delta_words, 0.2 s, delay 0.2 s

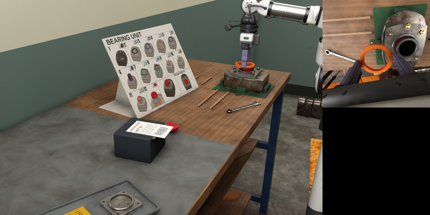R 338 373 1400, -1 100 -1, 33 1 95, 76. Base. Camera 1360, 0 38 93, 100 0 0

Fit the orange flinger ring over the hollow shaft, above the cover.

R right 27 down 9 away 77 cw 11 close 10 B500500500
